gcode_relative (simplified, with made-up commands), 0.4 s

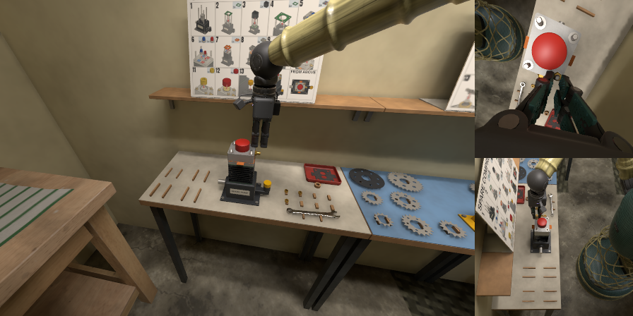R 655 -60 220, 0 1 -100, 100 -7 0, 13. Camera 138 2 508, 82 2 -57, 2 -100 0

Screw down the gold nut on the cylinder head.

G91 G1 X-0.3 Y-1.7 Z-0.1 A0.1 B0.0 C0.2 S28.0
